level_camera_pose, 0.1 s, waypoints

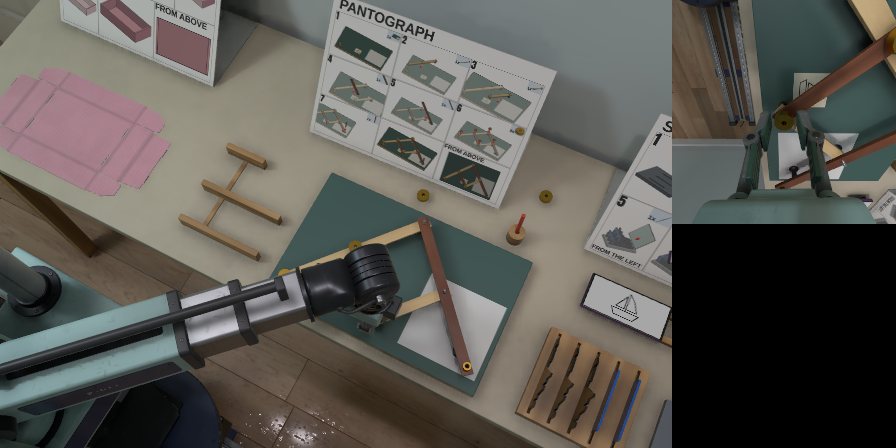R 6 1171 331, 0 100 0, 42 0 91, 33. Base. Camera 1239, -5 92 40, 100 5 0
R502793333500600500542500591033 B500500500

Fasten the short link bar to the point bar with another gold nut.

R502793333500600500452500588033
